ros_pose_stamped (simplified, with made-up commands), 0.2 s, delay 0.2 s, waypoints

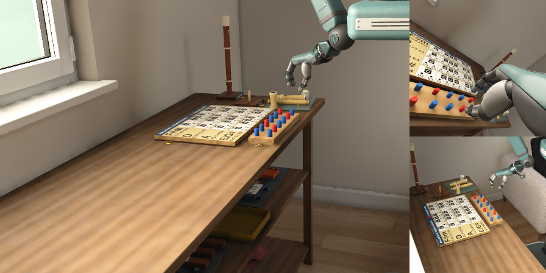R 384 -119 937, 28 -10 -96, 87 -39 29, 27, tips 15 26 124, 24 68 125, 6 68 126. Base. Camera -202 1444 1318, 49 -81 -31, -86 -50 -7
pose: {position: {x: 0.3839, y: -0.1188, z: 0.9371}, orientation: {x: 0.829, y: 0.538, z: 0.091, w: 0.118}}
gripper: {position: 0.0274}
thumb: {thumb_x: 0.0153, thumb_y: 0.0257, thumb_z: 0.1245}
index: {index_x: 0.0237, index_y: 0.0682, index_z: 0.1255}
middle: {middle_x: 0.0060, middle_y: 0.0680, middle_z: 0.1257}
base: {forward: 0.0000, left: 0.0000, turn_left: 0.000}

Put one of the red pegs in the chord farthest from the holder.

pose: {position: {x: 0.3841, y: -0.1189, z: 0.9025}, orientation: {x: 0.830, y: 0.538, z: 0.091, w: 0.119}}
gripper: {position: 0.0276}
thumb: {thumb_x: 0.0153, thumb_y: 0.0257, thumb_z: 0.1249}
index: {index_x: 0.0236, index_y: 0.0685, index_z: 0.1258}
middle: {middle_x: 0.0060, middle_y: 0.0682, middle_z: 0.1258}
base: {forward: -0.0002, left: 0.0000, turn_left: -0.001}
